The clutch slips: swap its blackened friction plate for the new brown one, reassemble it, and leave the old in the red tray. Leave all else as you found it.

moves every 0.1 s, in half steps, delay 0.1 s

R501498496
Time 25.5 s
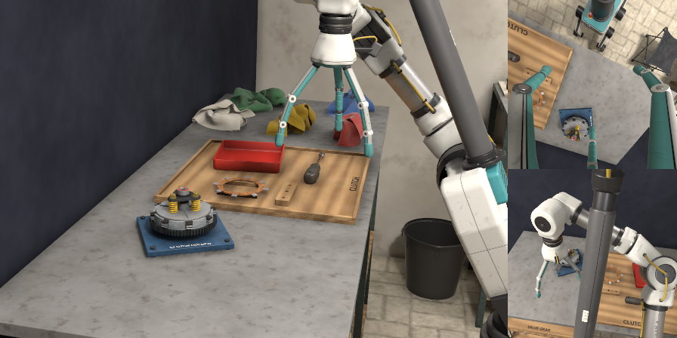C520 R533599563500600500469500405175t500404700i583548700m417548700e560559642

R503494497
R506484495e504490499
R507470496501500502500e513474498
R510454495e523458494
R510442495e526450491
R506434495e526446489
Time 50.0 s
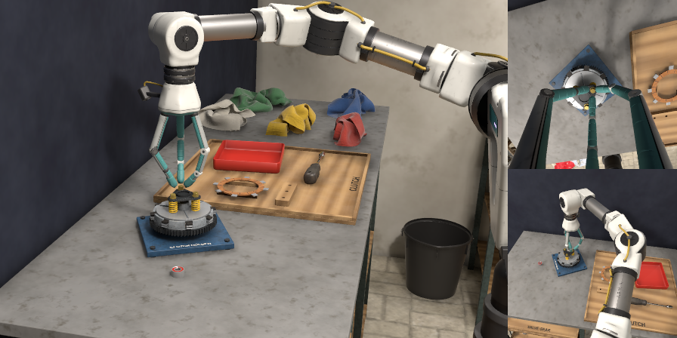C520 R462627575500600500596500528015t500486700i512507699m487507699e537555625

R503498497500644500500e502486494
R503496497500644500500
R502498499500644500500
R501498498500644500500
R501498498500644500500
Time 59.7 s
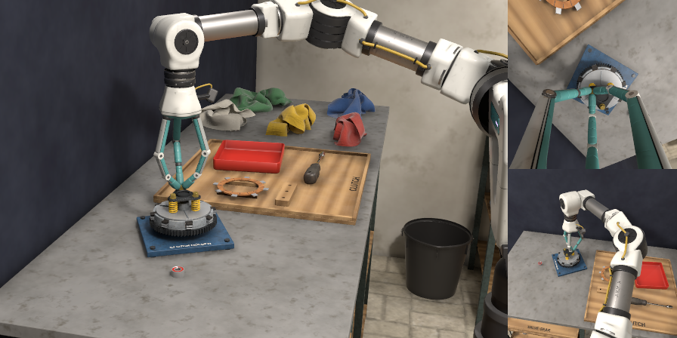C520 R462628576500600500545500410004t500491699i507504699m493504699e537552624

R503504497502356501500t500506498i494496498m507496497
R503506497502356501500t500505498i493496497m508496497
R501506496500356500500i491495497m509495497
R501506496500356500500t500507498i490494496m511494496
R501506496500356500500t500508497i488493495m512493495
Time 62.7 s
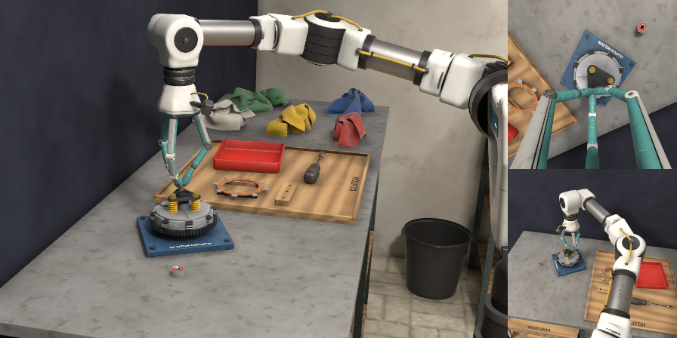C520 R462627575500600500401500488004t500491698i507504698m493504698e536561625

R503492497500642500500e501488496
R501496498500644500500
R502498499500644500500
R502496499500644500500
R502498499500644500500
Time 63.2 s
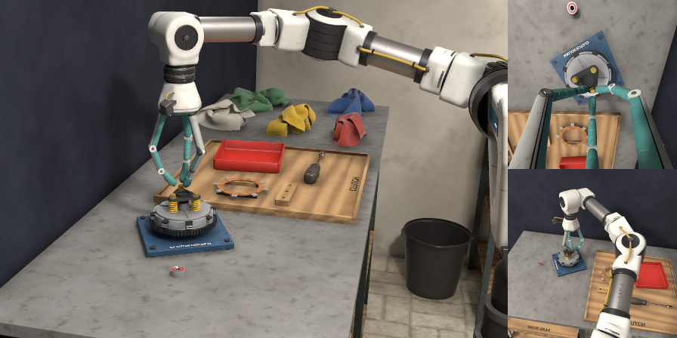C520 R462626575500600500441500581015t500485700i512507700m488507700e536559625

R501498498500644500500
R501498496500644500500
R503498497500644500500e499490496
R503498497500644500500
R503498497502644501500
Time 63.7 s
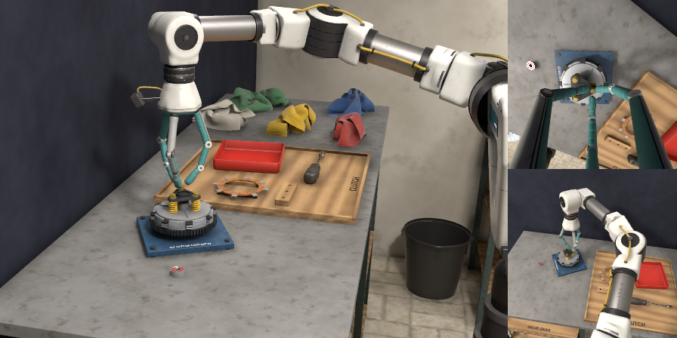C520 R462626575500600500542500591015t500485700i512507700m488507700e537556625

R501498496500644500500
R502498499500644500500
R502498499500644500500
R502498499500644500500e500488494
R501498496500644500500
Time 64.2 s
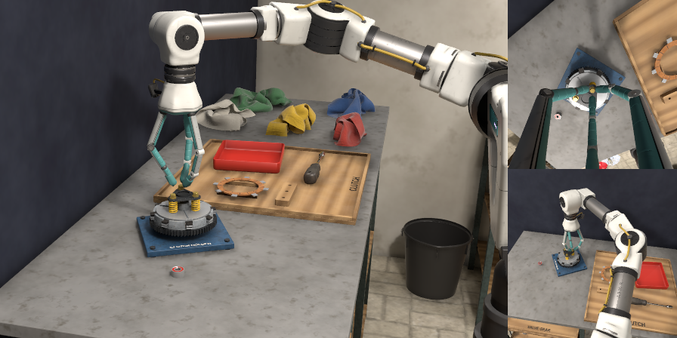C520 R462626575500600500600500496015t500485700i512507700m488507700e537554625

R501498496502644501500
R503498497500644500500
R502498499500642500500
R502498499500642500500
R502496499500644500500
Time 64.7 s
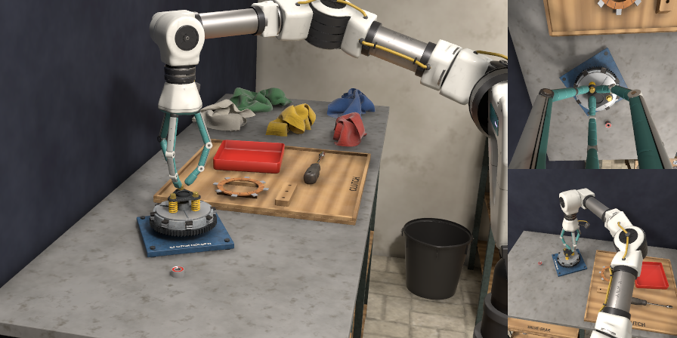C520 R462626575500600500554500416015t500485700i512507700m488507700e538551624

R501498496500644500500
R501504496500644500500e501486490
R501510496500636500500
R502510499500596500500
R502504499500552500500
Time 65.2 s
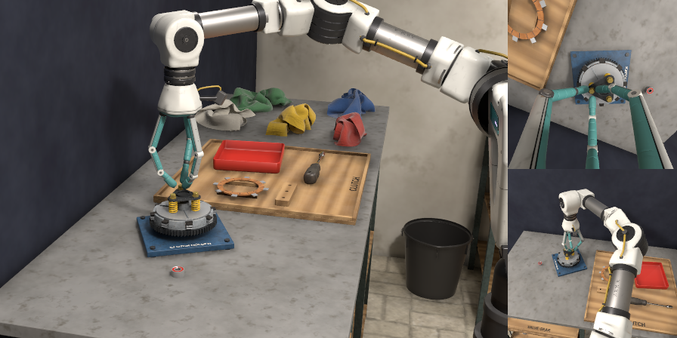C520 R462627575500600500459500409015t500485700i512507700m488507700e538548622

hold
hold
hold
R503500497t500503500i497498500m503498500
R502502499t500505500i495497500m505497500
Rt500505500
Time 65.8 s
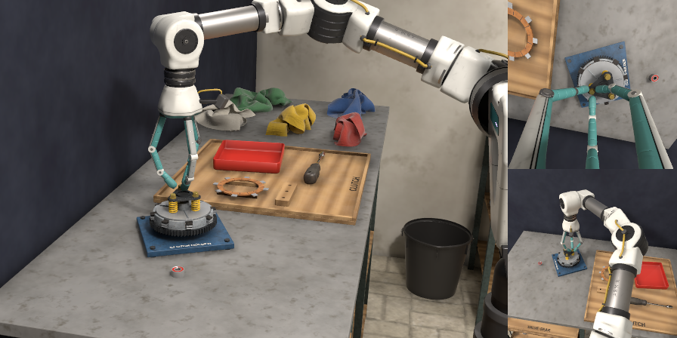C520 R462628575500600500452500412012t500487700i510506700m489506700e538548622

R501502498500492500500t500501500i495497500m501500500
R501502498500452500500t500502499i498499499m503498499
R501500498500406500500t500507497i493496497m509494496
R501500498500372500500t500512496i489493495m515491494
R501500498500360500500t500514495i486490494m517491493
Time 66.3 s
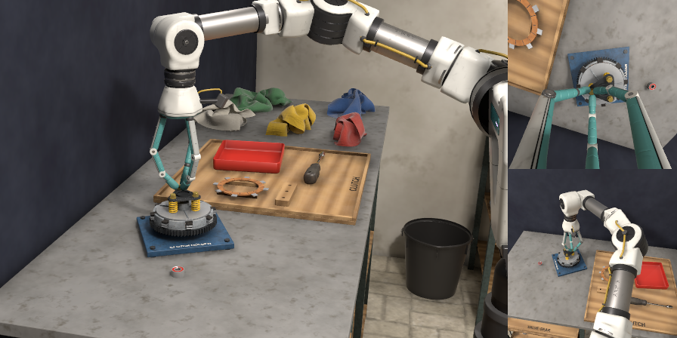C520 R462628575500600500483500402006t500490699i507505699m491504700e538550623

R502498499502356501500i486490493
R501498496502356501500
R501498496500356500500t500512496
R501498496500356500500
R501498496500356500500e499514504
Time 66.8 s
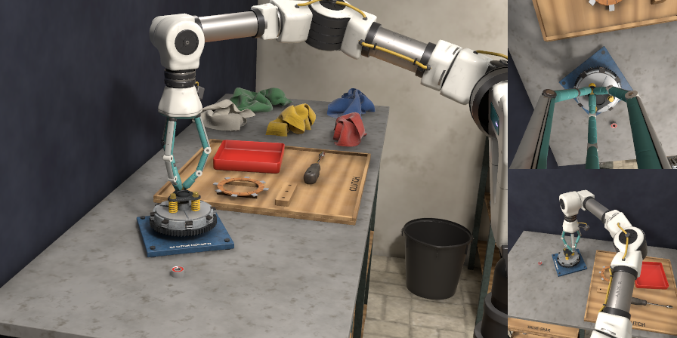C520 R462628576500600500577500437005t500491699i507505699m492504699e537554624

R501498496500356500500
R501498496500356500500
R501498496500356500500
R501498496499356502500
R504500495499356502500
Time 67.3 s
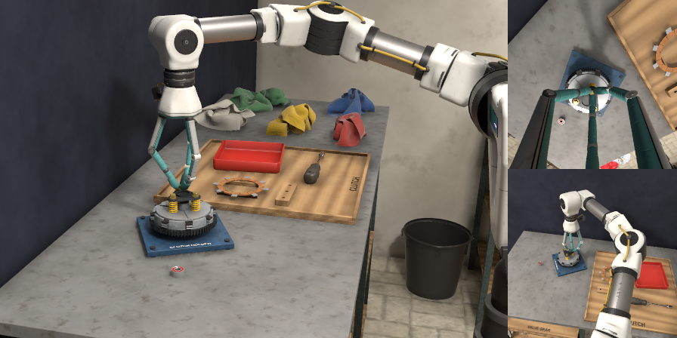C520 R462628576500600500593500537005t500491699i507505699m492505699e537556625

R503500497500356500500
R503498497500356500500e494512498
R501498496500356500500
R504500495500356500500
R504500495500356500500
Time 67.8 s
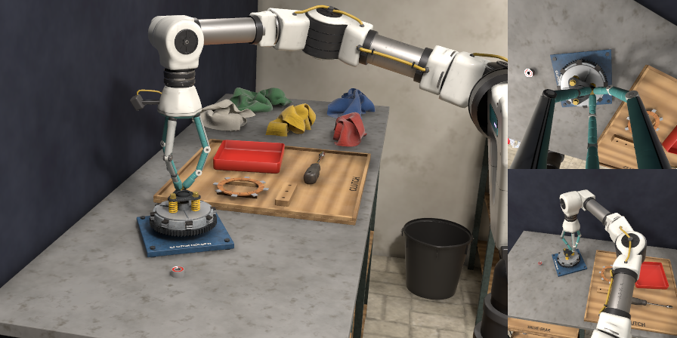C520 R462628576500600500501500600005t500491699i507505699m492505699e536558625

R503500497500356500500t500511496i486488493m516491493
R503500497500356500500
R503498497500356500500e498508499
R503500497500356500500
R503500497500356500500
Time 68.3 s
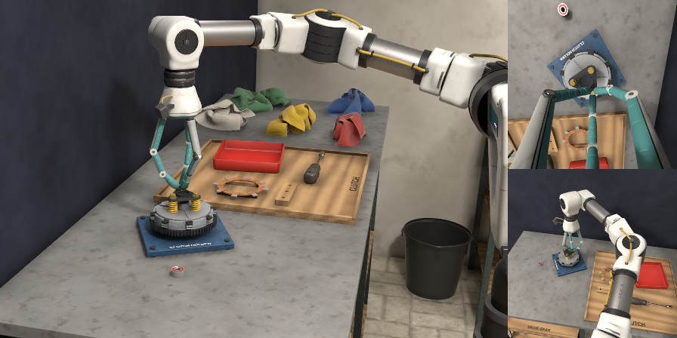C520 R462628576500600500419500559005t500491699i507505699m493505700e536560625

R503500497500356500500
R503500497500364500500
R503500497500402500500
hold
hold
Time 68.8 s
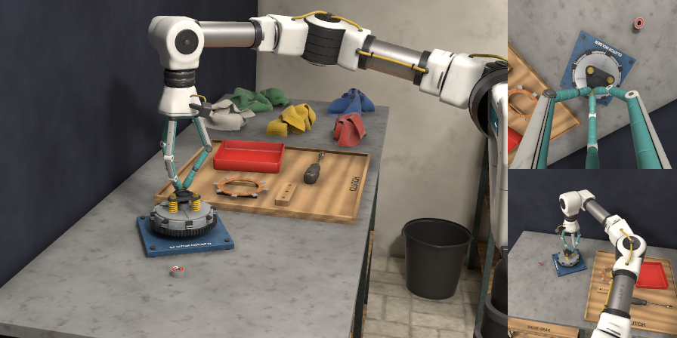C520 R462628575500600500405500470005t500491699i507505699m492505700e536562626

hold
hold
R503496497t500508497i489491495m513494495
R503492497500508500500t500503499i496497498m504498498
R503486497500550500500t500499500i501500500m499500500
R503482497500596500500t500499500i501501500m499500500
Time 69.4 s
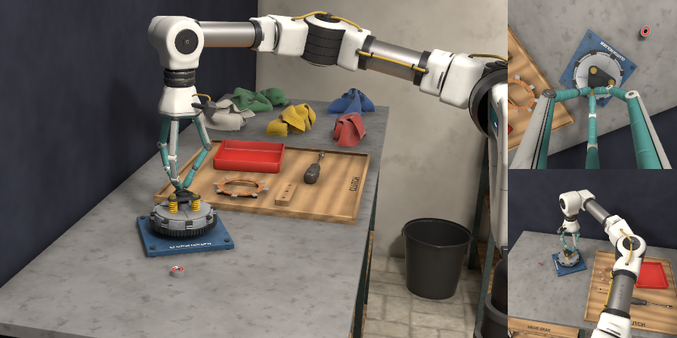C520 R462628575500600500405500469006t500490699i507505699m491506700e536562626

R502484499502632501500t500498500i502501500m499500500e500486494
R501490498500644500500t500497500i503502500m498501500e500484494
R501496498500648500500t500497500i504501500m497502500e501488496
R501498498500648500500
R502498499500648500500
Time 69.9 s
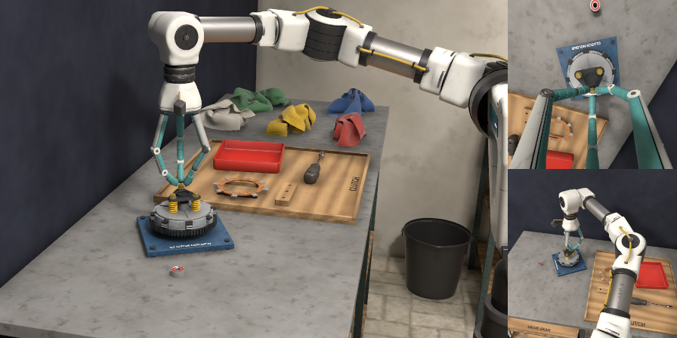C520 R462626575500600500420500560014t500487699i511507699m488507700e536558625

R502498499500648500500
R502498499500648500500
R502498499500648500500t500499501i501501501
R503498497500648500500
R501498496500650500500
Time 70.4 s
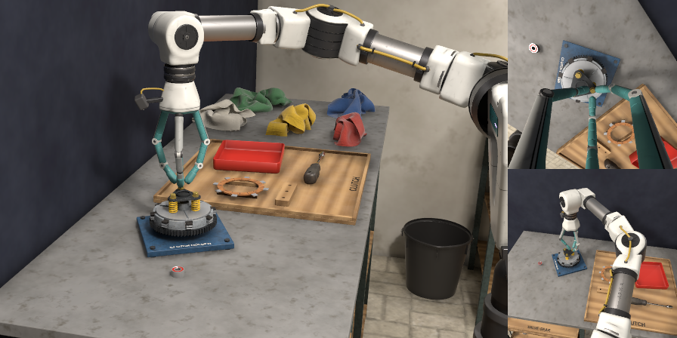C520 R462626575500600500517500598016t500486700i512507699m487507700e536557625

R502498499500650500500e501488496
R501498498500648500500
R503496497500648500500
R503498497502648501500
R503498497500648500500
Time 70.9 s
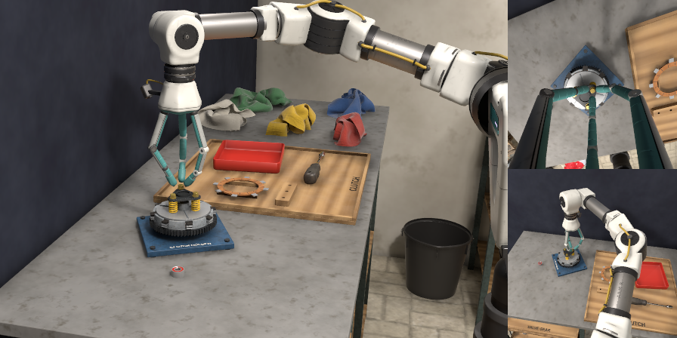C520 R462626575500600499596500529017t500485700i513508700m487507700e537554625

R501498498500648500500
R501496498500648500500e502486492
R502498499500648500500
R503498497501648498500
R501496496500648500500
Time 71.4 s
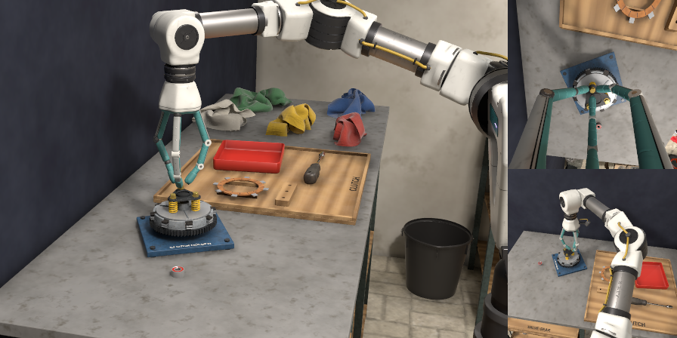C520 R462626575500600500569500428017t500485700i513508700m487507700e538551624

R503498497500650500500
R501498498500648500500
R502498499500648500500
R501498498500642500500
R502500499500614500500
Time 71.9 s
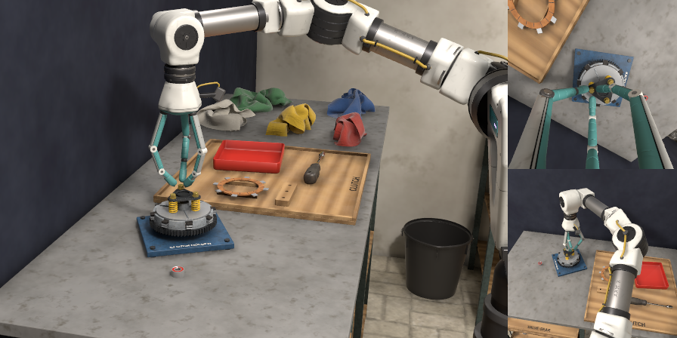C520 R462626575500600500467500405017t500485700i513508700m487507700e538548622

R502502499500580500500
R502502499500554500500e499498496
R501504496500542500500
R501504496500540500500
R504506495500538500500e505474483
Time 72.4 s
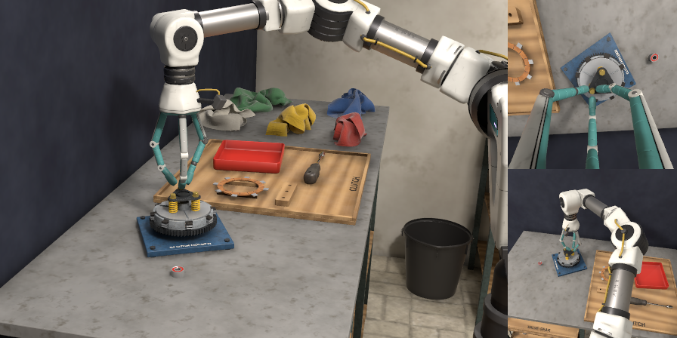C520 R462627575500600500421500439017t500485700i513508700m487507700e538547621

R504506495500538500500e510436451
R502500499500530500500e515430448
hold
R499496502499508502500
hold
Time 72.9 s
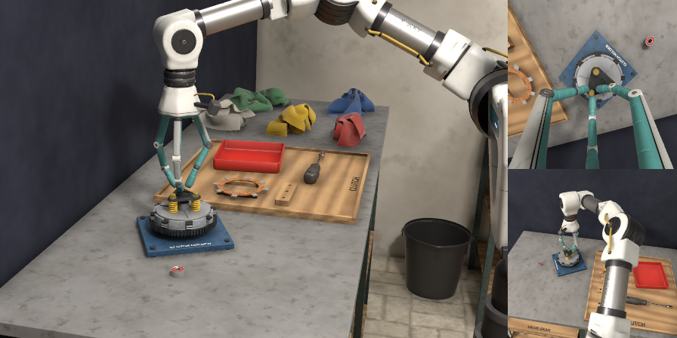C520 R462628575500600500411500455017t500485700i513508700m487508700e541536614

hold
R502500499t500502500i498499500m502499500
R503502497t500506500i495497500m505497500
Rt500506500
R502502499501492498500t500506500i499499500m505497500
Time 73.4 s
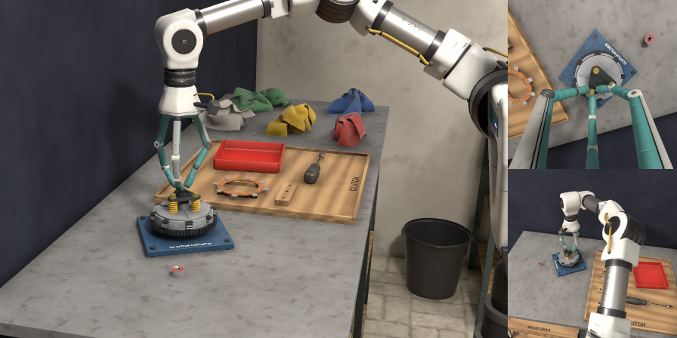C520 R462628575500600500410500455011t500489700i511507700m490506700e541536614

R502502499501450498500t500504498i495496498m506497497e486540521
R501502498501404498500t500508496i490493495m512493494
R501502498500368500500t500512494i486492493m518490491
R501500498499356502500i488494495
R501498496501352502500m515490493
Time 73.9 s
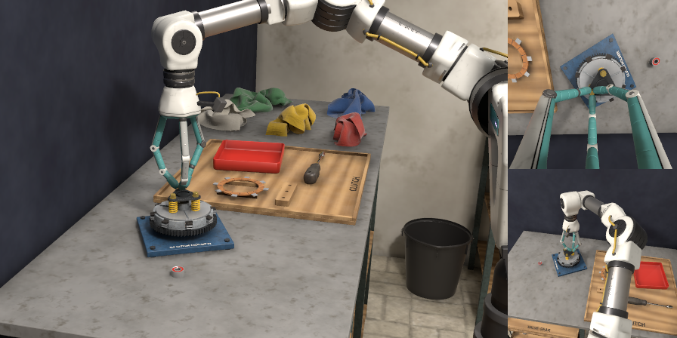C520 R462628576501600500447500415005t500491699i508504698m492505699e539542619

R501498496500352500500
R501498496502352501500i487494495
R501498496500352500500
R501498496500352500500
R501498496500352500500
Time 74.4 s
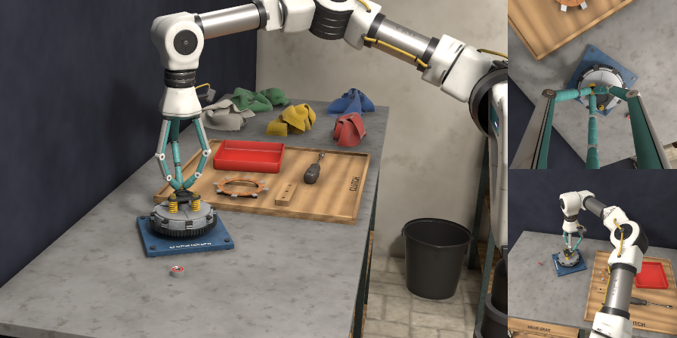C520 R462628576500600500551500414005t500491699i508504698m492505699e538547622

R502498494500352500500
R502498494500352500500
R504498495500352500500
R504498495500350500500i487495495m514489494e496518505
R504498495500350500500
